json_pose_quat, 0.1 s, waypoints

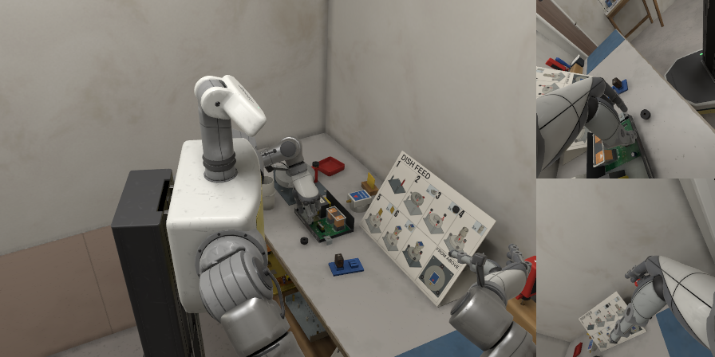R 578 -106 436, -7 97 -24, 99 4 -12, 104, tips 9 -10 133, 25 112 135, 7 113 135, -11 113 131. L 267 484 94, 4 7 -100, -42 90 5, 26, tips 14 -21 134, 16 -80 136, 7 -47 80, -11 -44 71. Base. Camera 145 -897 1165, 0 83 -55, 100 -3 -4
{"right": {"position": [0.578, -0.106, 0.436], "rotation": [0.476, -0.570, -0.541, -0.394], "gripper": 0.104, "thumb": [0.009, -0.010, 0.133], "index": [0.025, 0.112, 0.135], "middle": [0.007, 0.113, 0.135], "ring": [-0.011, 0.113, 0.131]}, "left": {"position": [0.267, 0.484, 0.094], "rotation": [0.029, -0.216, 0.975, 0.032], "gripper": 0.026, "thumb": [0.014, -0.021, 0.134], "index": [0.016, -0.080, 0.136], "middle": [0.007, -0.047, 0.080], "ring": [-0.011, -0.044, 0.071]}, "base": [0.000, 0.000, 0.000]}

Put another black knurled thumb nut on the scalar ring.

{"right": {"position": [0.579, -0.105, 0.436], "rotation": [0.476, -0.570, -0.542, -0.394]}, "left": {"position": [0.262, 0.454, 0.064], "rotation": [0.007, -0.188, 0.982, 0.009], "gripper": 0.027, "thumb": [0.013, -0.021, 0.134], "index": [0.016, -0.081, 0.135], "ring": [-0.011, -0.044, 0.070]}, "base": [0.001, -0.001, 0.000]}
